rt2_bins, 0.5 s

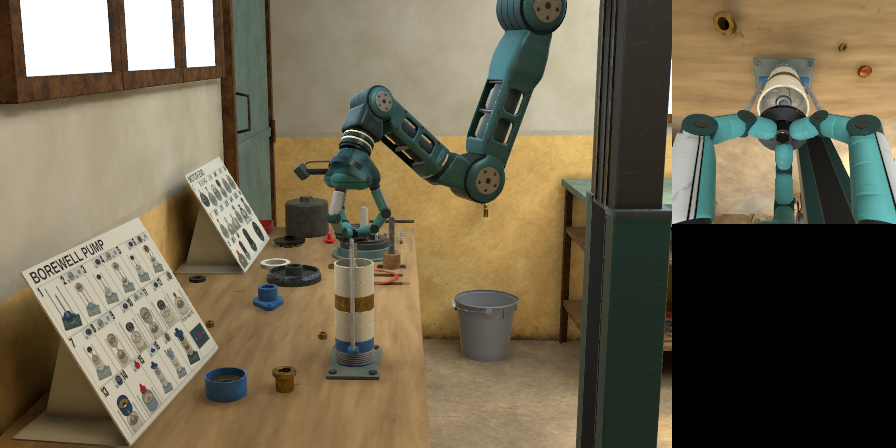R 417 206 244, 0 0 -100, -49 -87 0, 16, tips 0 -17 135, 13 8 135, -15 8 136. Base. Camera 335 1666 565, 8 -98 -20, -100 -7 -2

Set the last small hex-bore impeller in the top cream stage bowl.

0 128 128 109 128 128 128 252 128 128 128 128 128 128 128 128 128 128 128 128
